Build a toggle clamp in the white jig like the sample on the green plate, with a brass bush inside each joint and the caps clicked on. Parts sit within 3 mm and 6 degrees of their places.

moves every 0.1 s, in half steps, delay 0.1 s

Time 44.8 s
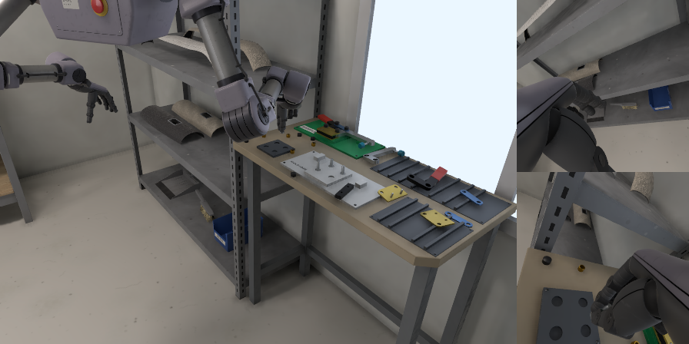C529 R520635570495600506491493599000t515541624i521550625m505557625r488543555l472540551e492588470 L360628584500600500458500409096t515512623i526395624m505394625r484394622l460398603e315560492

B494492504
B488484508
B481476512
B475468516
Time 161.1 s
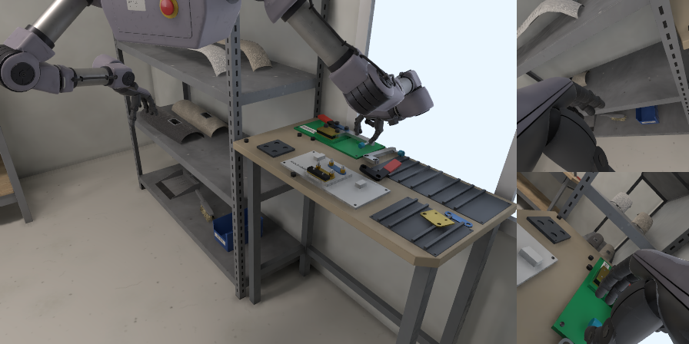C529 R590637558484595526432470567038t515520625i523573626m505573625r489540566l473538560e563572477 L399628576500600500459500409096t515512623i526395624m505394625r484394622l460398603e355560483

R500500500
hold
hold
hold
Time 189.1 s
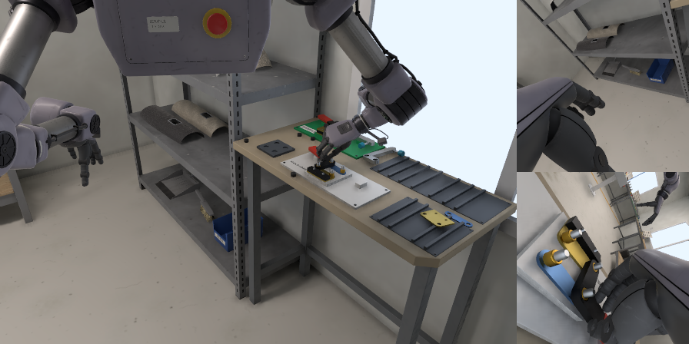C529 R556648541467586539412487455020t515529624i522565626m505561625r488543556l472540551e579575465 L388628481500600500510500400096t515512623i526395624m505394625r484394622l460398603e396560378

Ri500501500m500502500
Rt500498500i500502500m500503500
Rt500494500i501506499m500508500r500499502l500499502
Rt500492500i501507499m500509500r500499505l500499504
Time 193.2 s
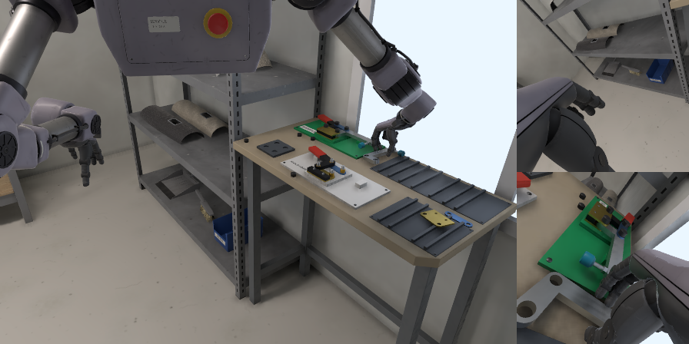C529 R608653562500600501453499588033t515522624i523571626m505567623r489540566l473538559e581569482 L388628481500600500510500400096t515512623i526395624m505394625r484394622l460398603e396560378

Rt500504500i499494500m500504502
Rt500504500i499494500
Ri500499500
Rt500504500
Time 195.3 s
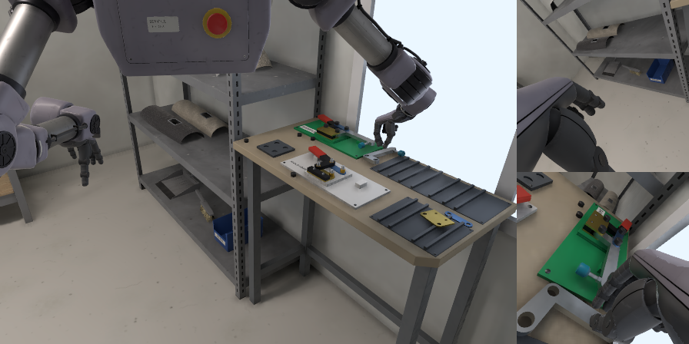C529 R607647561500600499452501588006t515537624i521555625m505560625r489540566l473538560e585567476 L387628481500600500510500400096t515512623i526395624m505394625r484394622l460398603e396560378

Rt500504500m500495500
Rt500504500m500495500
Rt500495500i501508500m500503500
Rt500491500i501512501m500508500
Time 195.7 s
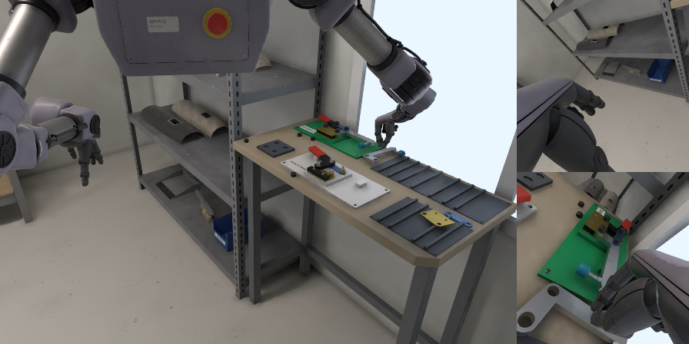C529 R607647561500600499452501588000t515539624i521553625m505555625r489540566l473538560e585567476 L387628481500600500510500400096t515512623i526395624m505394625r484394622l460398603e396560378

Rt500488500i501514500m500511500
Rt500488500i501512500m500511500
Rt500491500i501508500m500508500
Rt500495500
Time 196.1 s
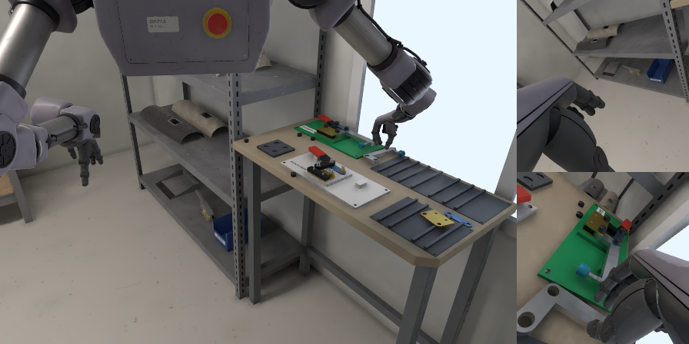C529 R607647561500600499452501588027t515526624i522568625m505568625r489540566l473538560e585567476 L387628481500600500510500400096t515512623i526395624m505394625r484394622l460398603e396560378

hold
hold
R500506500
R498518501
R496524501
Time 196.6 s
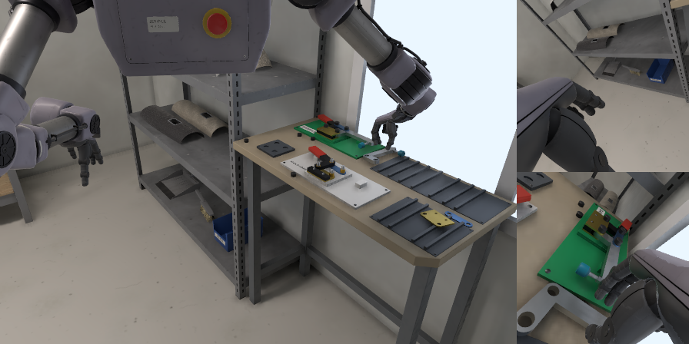C529 R607648561500600499452501588033t515523624i523570626m505571625r489540566l473538560e584567477 L388628481500600500510500400096t515512623i526395624m505394625r484394622l460398603e396560378

R499524502
R500520500
R496516501
R496514499m500504501
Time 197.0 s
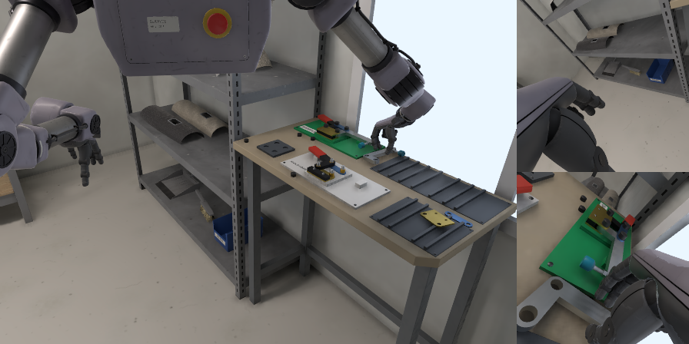C529 R608652561500600500452500588031t515523624i523570626m505568624r489540566l473538560e582569480 L388628481500600500510500400096t515512623i526395624m505394625r484394622l460398603e396560378

R497512495500500500500
R498512492m500506502
R499516490498500501500m500507503
R500516485m500507503
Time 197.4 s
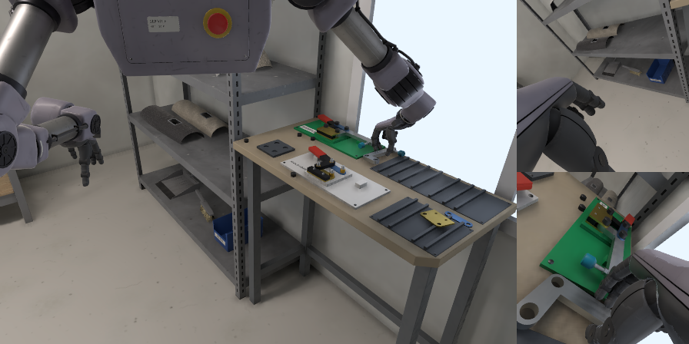C529 R608653561500600501453499588031t515523624i523570626m505568623r489540566l473538560e582569480 L388628481500600500510500400096t515512623i526395624m505394625r484394622l460398603e396560378

R502516483m500508504
R504518482m500508504
hold
hold
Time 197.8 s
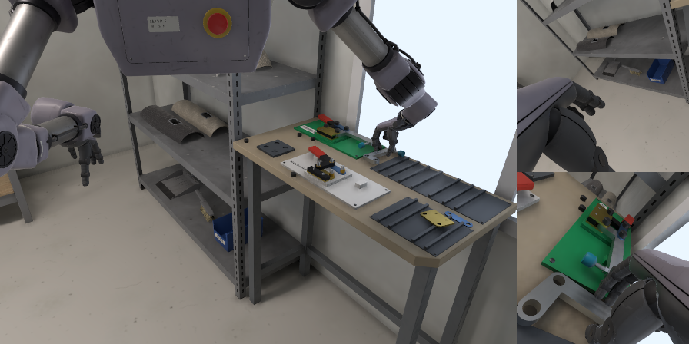C529 R608653560499600502452498588034t515523624i523571626m505571623r489540566l473538560e582568479 L388628481500600500510500400096t515512623i526395624m505394625r484394622l460398603e396560378

R497518490m500506504
Ri500499499m500506505
hold
hold
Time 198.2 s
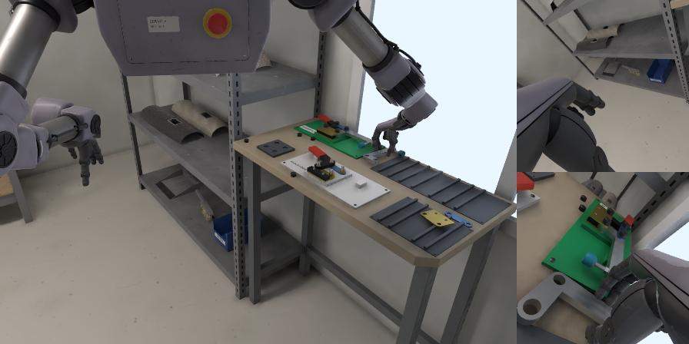C529 R608653560500600502452498588033t515523624i523571625m505571624r489540566l473538560e582568479 L388628481500600500510500400096t515512623i526395624m505394625r484394622l460398603e396560378

Rm500507505
hold
R499512490t500502500i500499501m500501503
R499498488495502497500t501506499i500499500m500500501
R494488485497506490500t501514497i500495499m500495499r500500497l500500498
R482484478501510481500t500499500i500499500m500498500r500500501l500499500
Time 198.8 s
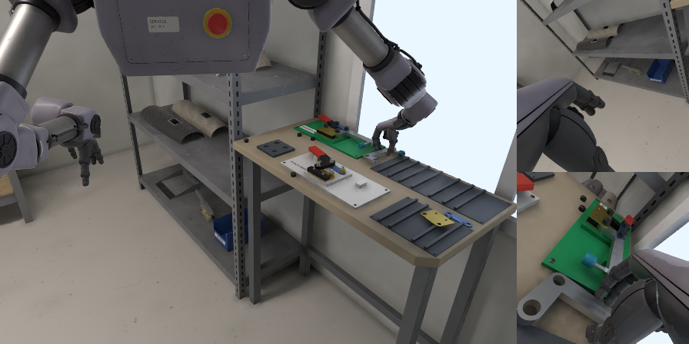C529 R608652560500600501453499588031t515525624i523570625m505571626r489540566l473538560e583568478 L388628481500600500510500400096t515512623i526395624m505394625r484394622l460398603e396560378

R469484477508514475500r500500501
R458490474511516470500i500502501l500500501
R455494473510516468500m500501500
R453496473510516466500
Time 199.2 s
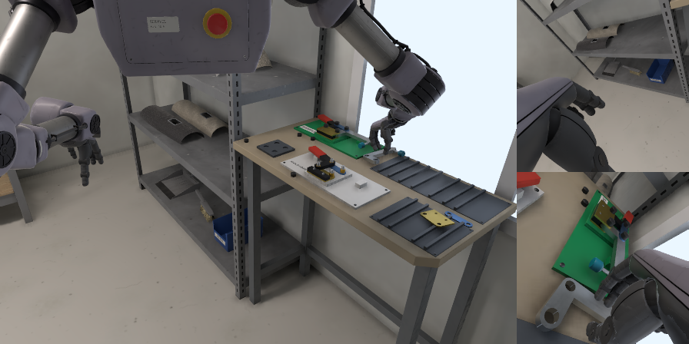C529 R603649554521598505463503593030t515525624i522569626m505569625r489540566l473537560e585570456 L388628481500600500510500400096t515512623i526395624m505394625r484394622l460398603e396560378

R456498477510516466500
R468510482506512476500
R482520488504508484500
R495522497
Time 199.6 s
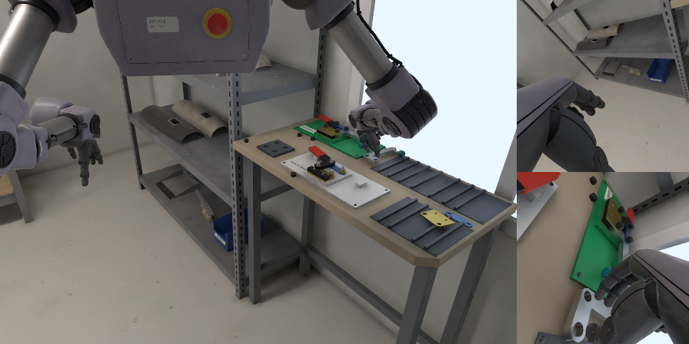C529 R596649550540591506473505596030t515524624i522569626m505569625r489540566l473538560e575578447 L387628480500600500510500400096t515512623i526395624m505394625r484394622l460398603e396560378

R500518500
R500510494500498500500
R496506486
R495502481500496500500
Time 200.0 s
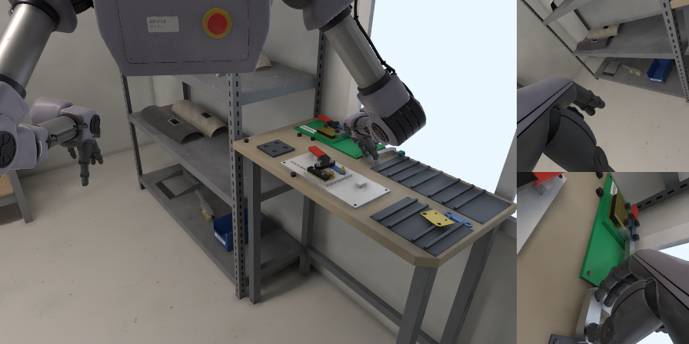C529 R595652549542591507474505596030t515524624i522569626m505569625r489540566l473538560e573579448 L387628481500600500510500400096t515512623i526395624m505394625r484394622l460398603e396560378

R493502481500494500500
R493502481
R493500481498496501500
R493502481498496501500
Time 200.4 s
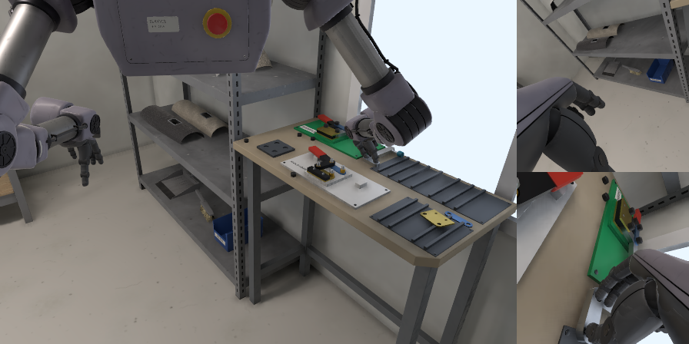C529 R594652546542591508471505596030t515524624i522570626m505569625r489540566l473538560e574577444 L388628481500600500510500400096t515512623i526395624m505394625r484394622l460398603e396560378

R496502485500496500500
Ri500500499
R500498500
R501482502499500502500
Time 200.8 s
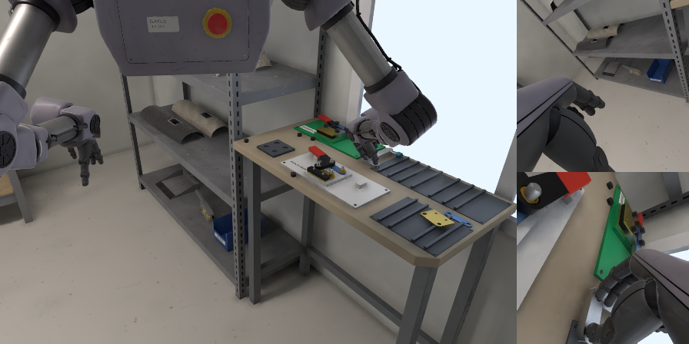C529 R593652543541591509468505595030t514525624i522570625m505569625r489540566l473538560e575576441 L388628481500600500510500400096t515512623i526395624m505394625r484394622l460398603e396560378

R503462503495498505500
R516458512490492515500
R529464523484486525500i500500501
R540472535477484529500
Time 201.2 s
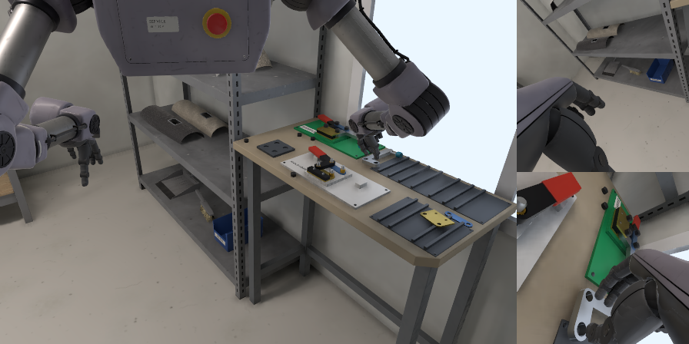C529 R595646544534594506464507593031t515524624i523570625m505569625r489540566l473538560e587566446 L387628480500600500510500400096t515512623i526395624m505394625r484394622l460398603e396560378

R548482539473484532500
R544486542475484532500
R542486540478486527500
R526490528486490518500
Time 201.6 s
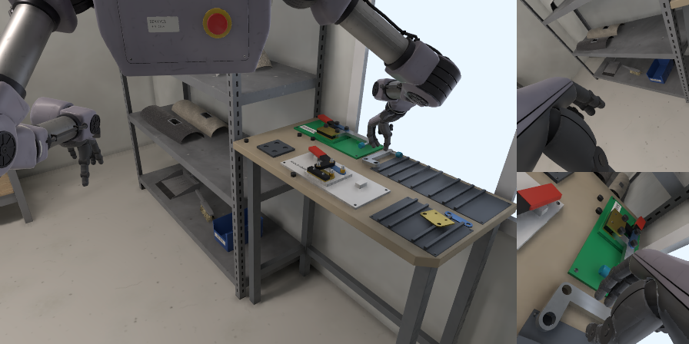C529 R603643551516599493453514587031t515524624i522570626m505569625r489540566l473538560e591561460 L388628481500600500510500400096t515512623i526395624m505394625r484394622l460398603e396560378

R508494514494496510500
R500500500
hold
hold
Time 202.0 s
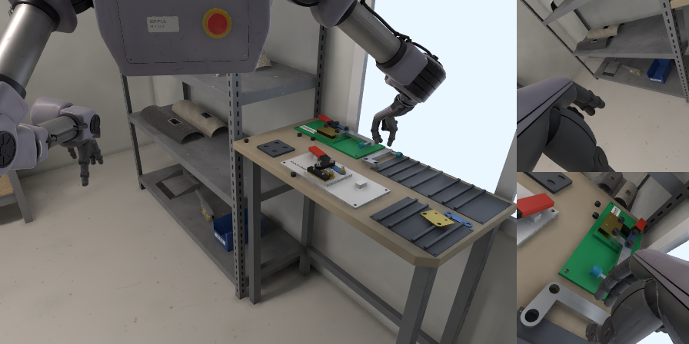C529 R606641554507599488448514584031t515524624i522570626m505569625r489540566l473538560e589563470 L387628481500600500510500400096t515512623i526395624m505394625r484394622l460398603e396560378

R499514504502498499500t500499500i500501500m500502500
R494534510505494503500
R491550511508494506500t500499500m500501500
R492552508507494504500
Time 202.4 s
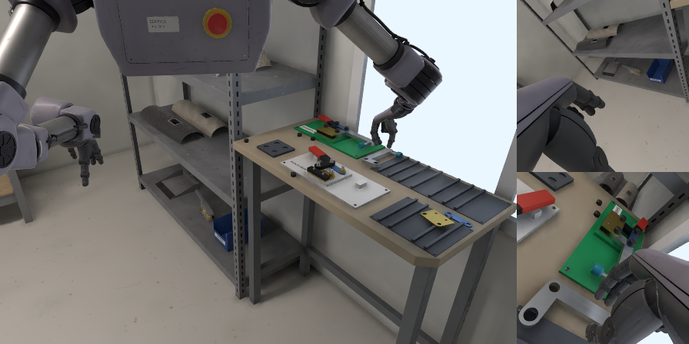C529 R605645555507599489446513583032t515523624i523570626m505571625r489540566l473538560e587565472 L388628481500600500510500400096t515512623i526395624m505394625r484394622l460398603e396560378

R497546503507496502500
R499534502
R502520499
hold
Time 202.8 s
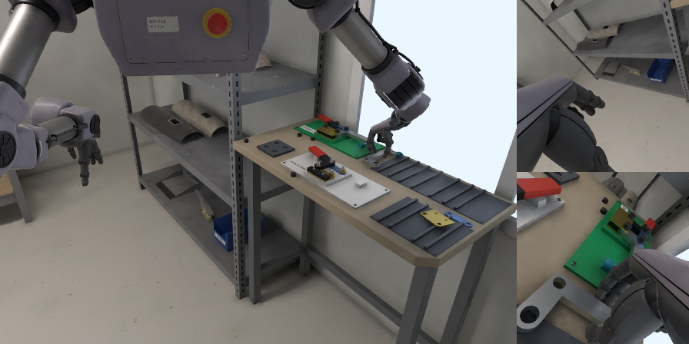C529 R604655557504600494443507582033t515523624i523570626m505571625r489540566l473538560e581570478 L387628481500600500510500400096t515512623i526395624m505394625r484394622l460398603e396560378

R501504498i500501500
hold
Ri500499500
R499504498498500499500t500504500i500496500m500497500
Rt500505500i500495500m500496500
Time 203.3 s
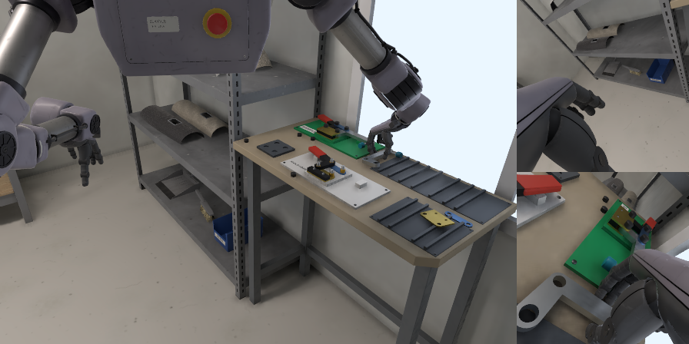C529 R604655557504600494443507582032t515523624i523570625m505570625r489540566l473538560e581570478 L388628481500600500510500400096t515512623i526395624m505394625r484394622l460398603e396560378

Ri499495500m500495500
Rt500504500i499495500m500495500
Rt500504500i500499500m500501500
Rt500501500i500498500m500499500
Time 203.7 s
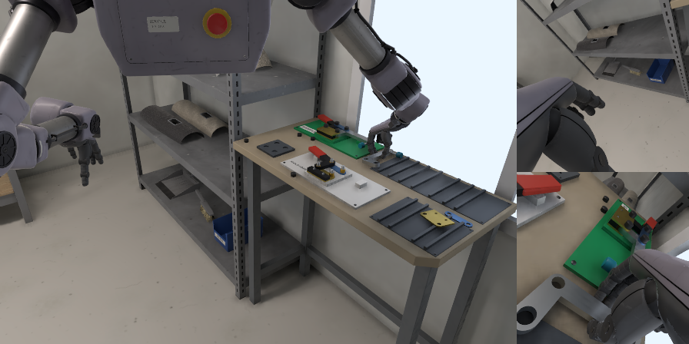C529 R604655557505600494443508582023t515528625i522566626m505567626r489540566l473538560e581570479 L388628481500600500510500400096t515512623i526395624m505394625r484394622l460398603e396560378

Rt501514496i499492498m500493497r500500498l500500498
Rt503526490i499485495m500485494r500500497
Rt504532486i498481493m500483492r500500497l500500497
Rr500500497
R501494496500500500500t504532486i498481493m500483492r500500497l500500498
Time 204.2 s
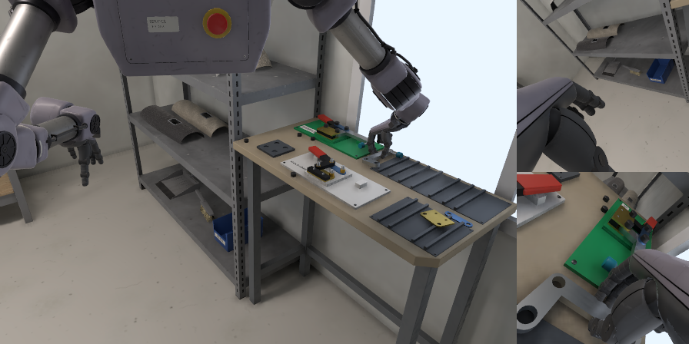C529 R604655557505600494443508582019t515531624i522565625m505565625r489540563l473538557e581570479 L387628481500600500510500400096t515512623i526395624m505394625r484394622l460398603e396560378

R501480496r500500497l500500498
R502468499505500503500m500483493r500500497l500500498
R502460501507500504500
R502466499505500505500r500501497l500501498
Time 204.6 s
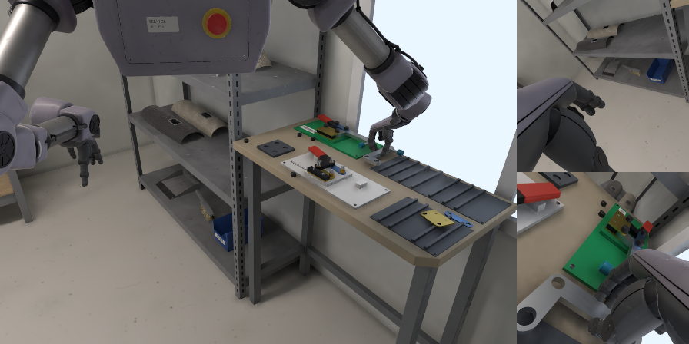C529 R604651556503600496443505582019t515530624i522564625m505564625r489540559l473538554e583569476 L387628481500600500510500400096t515512623i526395624m505394625r484394622l460398603e396560378

hold
hold
Rr500501499l500501498
R500498500
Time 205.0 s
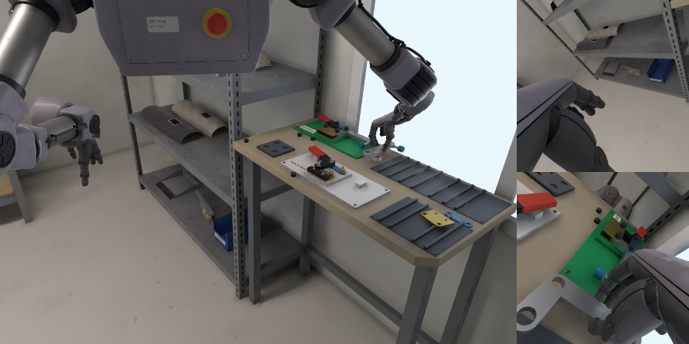C529 R604648556502600498443503582019t515530624i522564625m505564625r488541556l473539552e586566473 L387628481500600500510500400096t515512623i526395624m505394625r484394622l460398603e396560378

R491486505500508500500
R474468511500518500500
R451456519500534500500
R429454528502550501500
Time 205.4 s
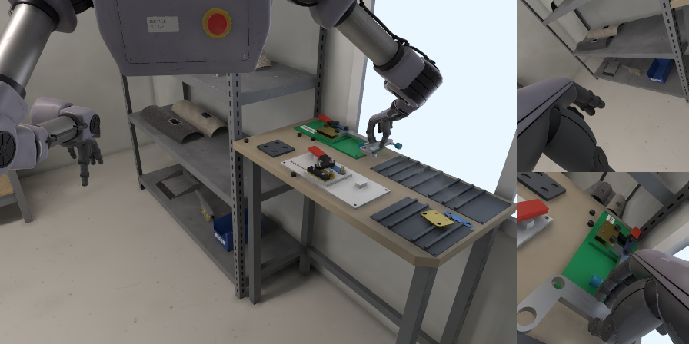C529 R600643558502600497451503587019t515530624i522564625m505564625r488542556l472539551e588565470 L387628481500600500510500400096t515512623i526395624m505394625r484394622l460398603e396560378

R411460532505560503500
R402470537505568503500
R405482538504572501500
R401488541504576501500
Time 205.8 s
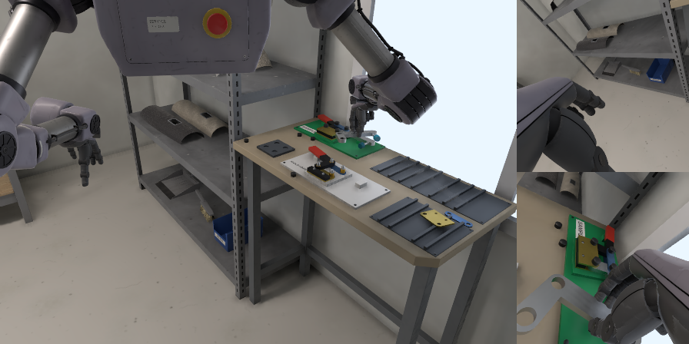C529 R582636565500600499494501600019t515530624i522564625m505564625r488542556l472539551e582572461 L387628480500600500510500400096t515512623i526395624m505394625r484394622l460398603e396560378

R397494542504578499500
R394498543504574499500
R395498541502566499500
R410498535499548498500
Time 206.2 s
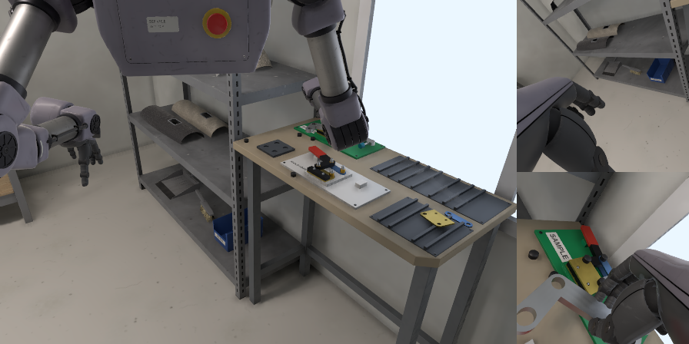C529 R561635573500600503546497589019t515530624i522564625m505564625r488542556l472539551e550592467 L387628481499600500510500400096t515512623i526395624m505394625r484394622l460398603e397560378

R435500526499532498500
R466500513
R490500503
hold
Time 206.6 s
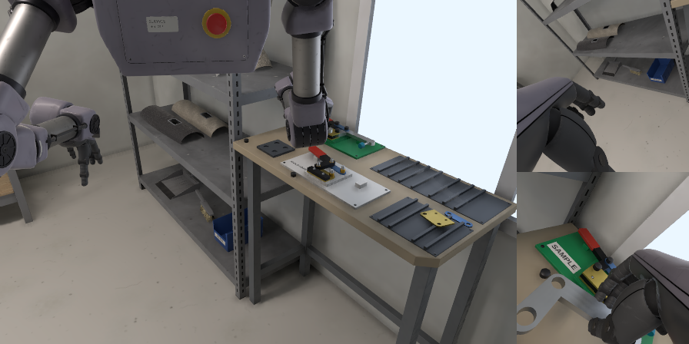C529 R550635577501600503563497578019t515530624i522564625m505564625r488542556l472539551e529595475 L387628481500600500510500400096t515512623i526395624m505394625r484394622l460398603e396560378

hold
hold
hold
B494501495
B481503484
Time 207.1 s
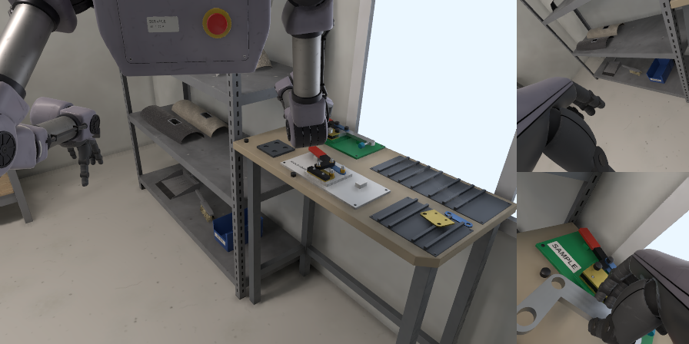C529 R550635577501600503563497578019t515530624i522564625m505564625r488542556l472539551e529595475 L387628481500600500510500400096t515512623i526395624m505394625r484394622l460398603e396560378

B466505470
B453508459
B445510452
B442510450
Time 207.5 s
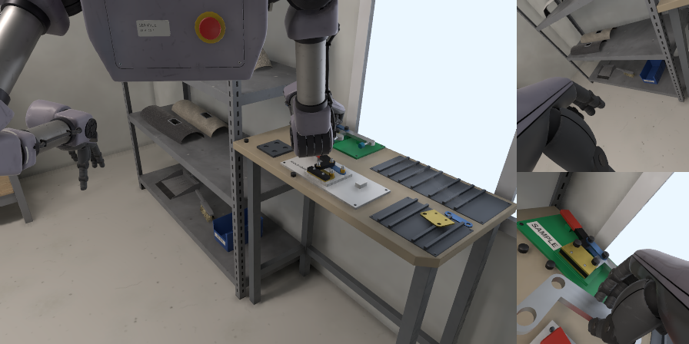C529 R561635553502600502570497572019t515530624i522564625m505564625r488542556l472539551e530595450 L390628472500600500500500400096t515512623i526395624m505394625r484394622l460398603e388560368

B442510449
B450509456
B459507464
B474505477
